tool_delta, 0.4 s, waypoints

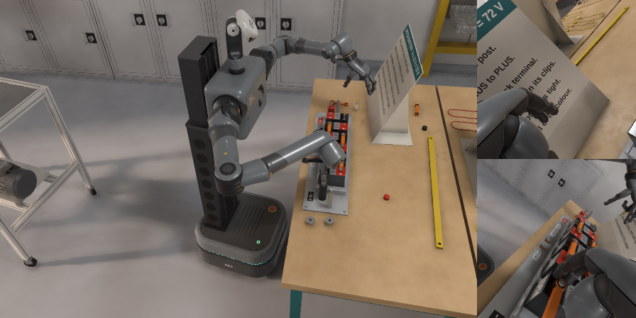R 252 1114 1084, 0 100 1, 22 -1 98, 86, tips 17 -4 124, 28 97 125, 6 99 124, -14 42 57. L 467 1044 1539, 1 100 -1, -85 1 53, 96, tips 17 13 122, 29 -106 123, 6 -107 125, -13 -41 67. Base. Camera 1229, -5 68 73, 100 7 0

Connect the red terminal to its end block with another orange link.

R471509446500500516510t500492498i501510499m500508500r500498509 L423592572499500480500t500500500i500500500m500500500r500500500 B500500500
